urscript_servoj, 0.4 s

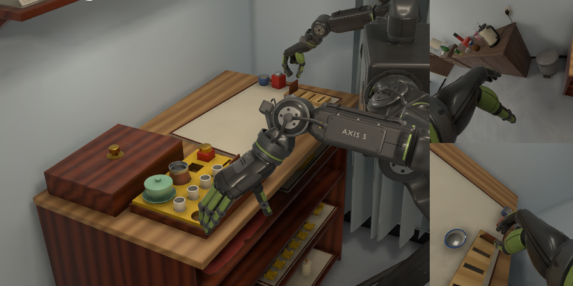R joints 94 110 -110 88 82 -36 12, 305 -681 895, 0 -1 -100, 88 -47 1, 19, tips 14 30 124, 24 64 125, 6 65 125, -10 40 66, -22 39 60. L joints 61 113 -47 122 84 -68 41, 340 488 1098, 0 0 -100, -92 -38 0, 96, tips 15 12 123, 21 -106 124, 4 -106 125, -13 -107 122, -28 -104 102. Torso joints 424. Base. Camera 185 1368 1750, 18 -86 -49, -98 -18 -6
servoj([1.6350, 1.9126, -1.9277, 1.5382, 1.4280, -0.6297, 0.2012]) # right
rq_move(204) # right
set_thumb([0.014, 0.030, 0.124]) # right
set_index([0.024, 0.064, 0.125]) # right
set_middle([0.006, 0.065, 0.125]) # right
set_ring([-0.010, 0.040, 0.066]) # right
set_little([-0.022, 0.039, 0.060]) # right
servoj([1.0599, 1.9640, -0.8288, 2.1332, 1.4664, -1.1783, 0.7103]) # left
rq_move(0) # left
set_thumb([0.015, 0.012, 0.123]) # left
set_index([0.021, -0.106, 0.124]) # left
set_middle([0.004, -0.106, 0.125]) # left
set_ring([-0.013, -0.107, 0.122]) # left
set_little([-0.028, -0.104, 0.102]) # left
set_torso([0.424])
set_base([0.000, 0.000, 0.0000])

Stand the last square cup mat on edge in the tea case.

servoj([1.6331, 1.9083, -1.9302, 1.5400, 1.4216, -0.6265, 0.2119]) # right
set_thumb([0.015, 0.030, 0.124]) # right
set_little([-0.021, 0.039, 0.060]) # right
set_base([0.000, 0.000, 0.0002])
